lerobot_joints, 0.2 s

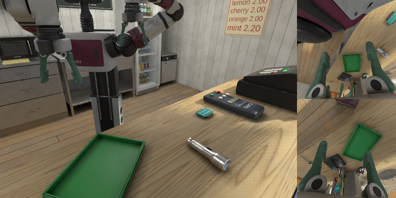R joints 112 -5 5 -155 107 -149, 502 93 1177, 0 0 -100, 0 100 0, 100. L joints 43 123 127 -37 104 -136, 179 267 1257, 0 0 -100, 0 100 0, 100. Torso joints 791. Camera 975 417 1342, -90 -9 -42, -10 99 0
{"right_j1.pos": 111.8, "right_j2.pos": -5.0, "right_j3.pos": 5.1, "right_j4.pos": -154.7, "right_j5.pos": 107.1, "right_j6.pos": -149.3, "right_grip.pos": 100, "left_j1.pos": 43.4, "left_j2.pos": 123.2, "left_j3.pos": 126.9, "left_j4.pos": -37.0, "left_j5.pos": 103.9, "left_j6.pos": -135.8, "left_grip.pos": 100, "t1.pos": 791.0}

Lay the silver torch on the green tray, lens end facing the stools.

{"right_j1.pos": 111.8, "right_j2.pos": -5.1, "right_j3.pos": 5.1, "right_j4.pos": -154.8, "right_j5.pos": 107.0, "right_j6.pos": -149.3, "right_grip.pos": 100, "left_j1.pos": 43.5, "left_j2.pos": 123.2, "left_j3.pos": 127.0, "left_j4.pos": -37.1, "left_j5.pos": 103.9, "left_j6.pos": -135.7, "left_grip.pos": 100, "t1.pos": 791.1}
